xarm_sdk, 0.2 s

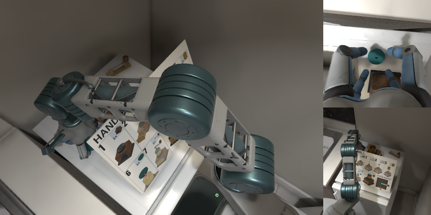R 652 99 58, 5 2 -100, 75 -66 3, 78, tips 0 -49 158, 48 0 157, 0 48 157, -48 0 157. Base. Camera 335 161 696, 25 -42 -87, -82 -57 5
arm.set_servo_cartesian([652.3, 99.0, 58.4, 178.3, -2.7, 49.1])
arm.set_gripper_position(411)
arm.move_thumb(0.0, -48.5, 157.6)
arm.move_index(48.1, 0.0, 157.2)
arm.move_middle(0.0, 48.1, 157.2)
arm.move_ring(-48.2, 0.0, 157.0)
base.move(0.0, 0.0, 0.0)

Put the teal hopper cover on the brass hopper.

arm.set_servo_cartesian([652.2, 99.1, 57.8, 178.3, -2.8, 49.0])
arm.move_index(47.7, 0.0, 157.1)
arm.move_middle(0.0, 48.5, 157.1)
arm.move_ring(-48.4, 0.0, 156.9)
